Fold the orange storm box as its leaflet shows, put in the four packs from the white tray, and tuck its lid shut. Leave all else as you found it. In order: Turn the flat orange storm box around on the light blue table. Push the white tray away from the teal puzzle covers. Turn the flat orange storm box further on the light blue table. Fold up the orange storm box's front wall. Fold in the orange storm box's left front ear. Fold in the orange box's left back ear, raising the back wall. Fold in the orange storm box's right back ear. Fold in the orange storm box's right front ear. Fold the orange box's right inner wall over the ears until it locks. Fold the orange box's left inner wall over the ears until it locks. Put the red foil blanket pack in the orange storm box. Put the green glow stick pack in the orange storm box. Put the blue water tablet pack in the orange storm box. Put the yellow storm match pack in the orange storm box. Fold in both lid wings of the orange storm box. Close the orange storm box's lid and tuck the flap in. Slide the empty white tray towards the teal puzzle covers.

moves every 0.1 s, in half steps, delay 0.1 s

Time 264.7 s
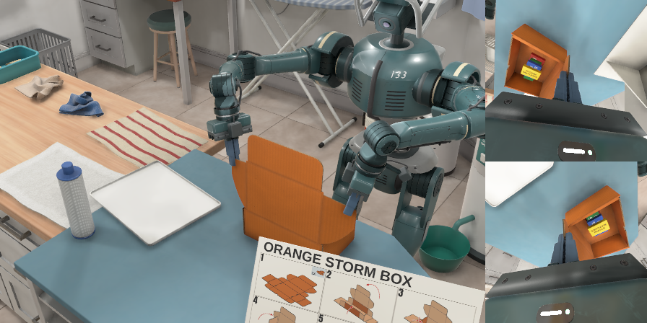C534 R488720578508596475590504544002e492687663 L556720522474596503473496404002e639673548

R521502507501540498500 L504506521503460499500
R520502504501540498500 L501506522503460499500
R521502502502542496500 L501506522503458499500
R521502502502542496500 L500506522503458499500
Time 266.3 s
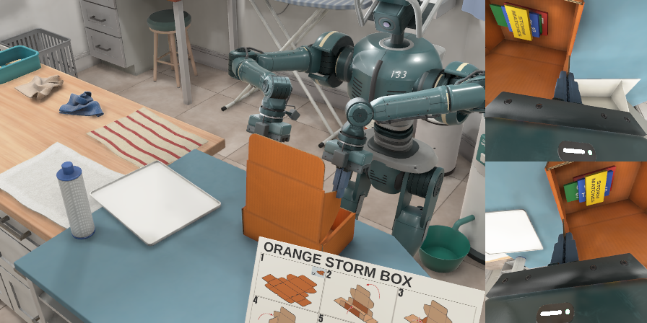C534 R506721577477594473576500435002e494684661 L552721539478594473578500437002e638659554

R522516505479534508500 L501524522486468518500
R521520511476526511500 L508528521482474521500
R520524515474518515500 L513532521479482524500
R516530518473510517500 L518536519476488525500
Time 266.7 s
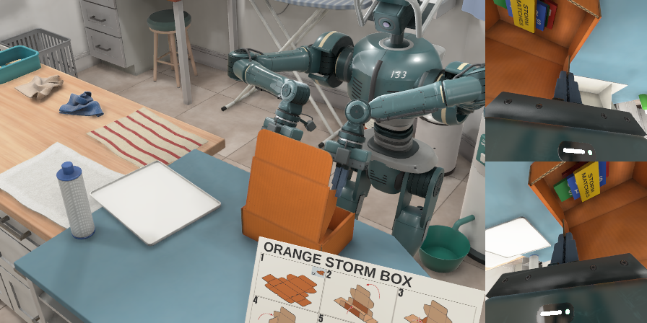C534 R511725578463585464562494422002e493685662 L552725545471586457588506453002e638655556

R513532521472504519500e490514519 L520538515475494522500e502510494
R512536523474502521500 L521542513474496521500e499530482
R509536519474500521500 L519542510473498523500
R508538517475500524500 L518544508473498523500
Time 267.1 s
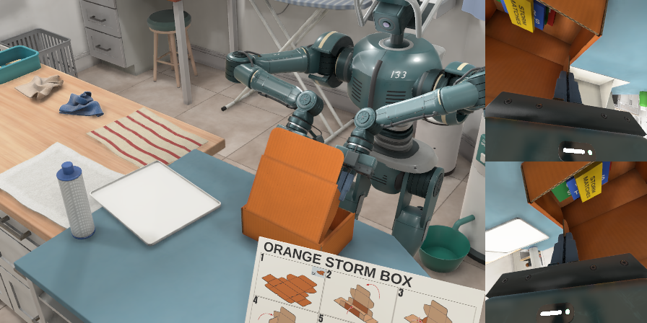C534 R514732582450569448563488423002e491688665 L555732549458569441587511452002e639657555

R504538517475498522500 L516544504474500521500
R502536516479496524500 L514542502473504517500e476552481
R498534514484492523500e499520502 L515538500474506511500e483560480
R499528513489490521500e505474489 L514532497478506506500e487546486
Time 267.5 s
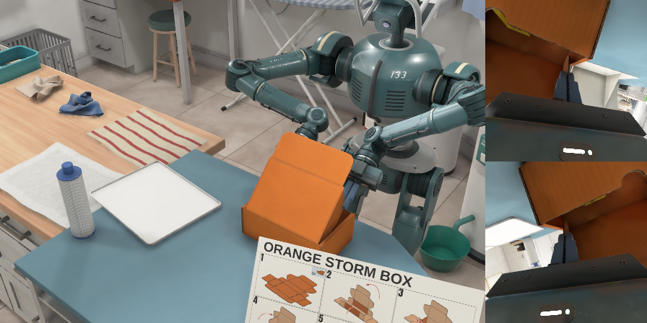C534 R516739585441548435568488428002e491695665 L558740551447548431583512445002e634666552

R498520510495490517500e520418467 L513526495481506503500e478514501
R495508507500494511500e521424470 L509516495491504501500e482494507
R496504505501498503500e511464489 L506508496
R497502503
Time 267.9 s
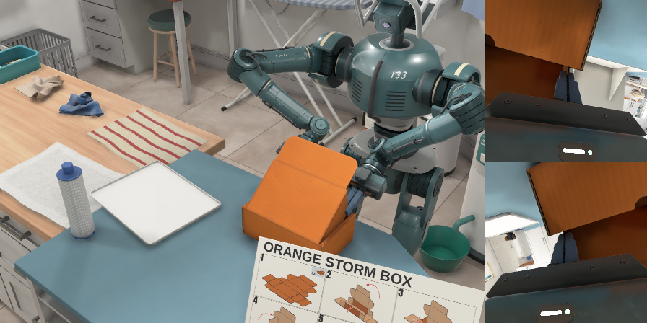C534 R515743587440538430574494433002e494684660 L559743550442539428579507440002e630671551

hold
R497500501499502497528
hold
hold
